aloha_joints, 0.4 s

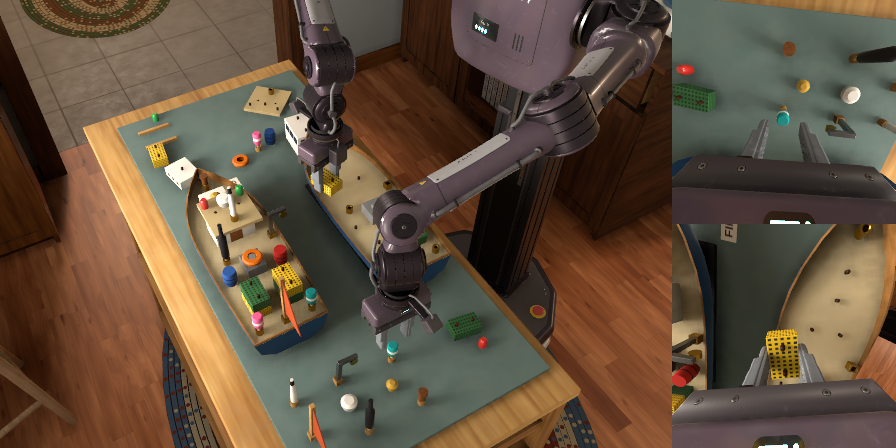R joints 103 29 -115 97 -71 9 65, 492 -129 144, 0 0 -100, -100 -3 0, 35. L joints 94 12 -128 43 -65 28 22, 647 206 98, 0 0 -100, 97 -26 0, 40. Torso joints 822. Base. Camera 1167 612 1135, -46 -48 -75, -72 70 -1
[1.634, 0.207, -2.236, 0.759, -1.128, 0.497, 0.385, 0.36, 1.800, 0.510, -2.001, 1.689, -1.235, 0.155, 1.132, 0.32, 0.822, 0.000, 0.000, 0.000]

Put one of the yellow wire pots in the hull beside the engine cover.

[1.631, 0.207, -2.237, 0.757, -1.126, 0.497, 0.385, 0.36, 1.780, 0.220, -1.975, 1.516, -1.223, 0.218, 1.424, 0.23, 0.823, 0.000, 0.000, 0.000]
